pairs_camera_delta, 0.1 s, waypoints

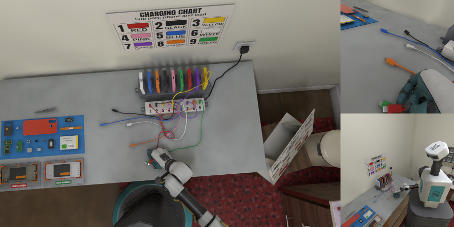R -93 228 1254, -43 34 84, -46 -88 12, 6, tips 18 32 106, 18 62 108, 7 44 73, -10 40 65, -22 39 59. Base. Camera 2091, -1 -17 -99

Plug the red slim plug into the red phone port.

position x=-2 y=+3 z=+3 rotation rx=+0.0 ry=-1.3 rz=-10.5 grip=+1 thumb thumb_x=+0 thumb_y=+0 thumb_z=+0 index index_x=+0 index_y=+0 index_z=+0 middle middle_x=+0 middle_y=+0 middle_z=+0 ring ring_x=+1 ring_y=+0 ring_z=+0 little little_x=+0 little_y=+0 little_z=+0 | base forward=+0 left=+0 turn_left=-0.1
